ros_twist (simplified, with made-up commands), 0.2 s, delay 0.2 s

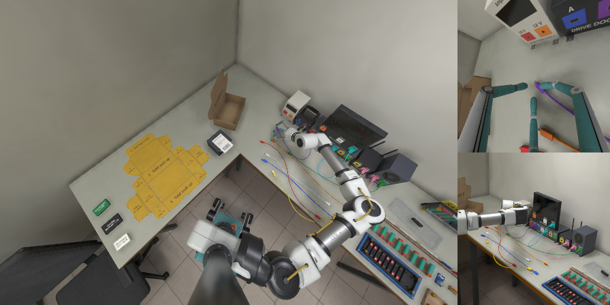R 787 -56 30, 53 48 -70, -52 -47 -72, 32, tips 0 -22 199, 20 11 199, -19 11 200. Base. Camera 166 16 928, 34 16 -93, 42 -91 -1

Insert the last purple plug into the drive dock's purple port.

twist: {linear: {x: -0.014, y: -0.029, z: -0.036}, angular: {x: -0.08, y: 0.10, z: 0.03}}
gripper: {position: 0.017}
thumb: {thumb_x: 0.000, thumb_y: 0.011, thumb_z: -0.003}
index: {index_x: -0.018, index_y: -0.009, index_z: -0.003}
middle: {middle_x: 0.009, middle_y: -0.004, middle_z: -0.005}
cmd_vel: {linear: {x: 0.000, y: 0.000}, angular: {z: 0.00}}
